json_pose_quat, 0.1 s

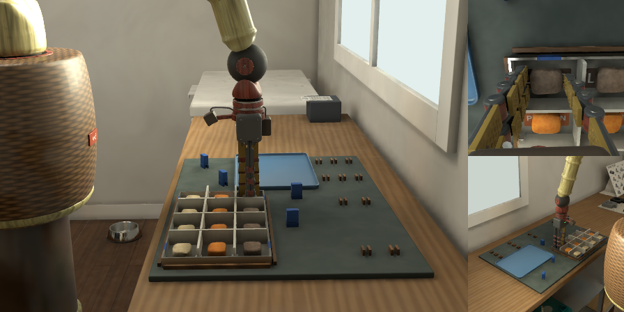R 551 -41 45, 0 0 -100, 7 -100 0, 44. Camera 583 -1283 487, -5 96 -28, 100 5 -2
{"arm": {"position": [0.551, -0.041, 0.045], "rotation": [0.002, -0.999, -0.033, -0.002], "gripper": 0.044}}

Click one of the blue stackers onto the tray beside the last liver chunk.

{"arm": {"position": [0.552, -0.041, 0.053], "gripper": 0.026}}
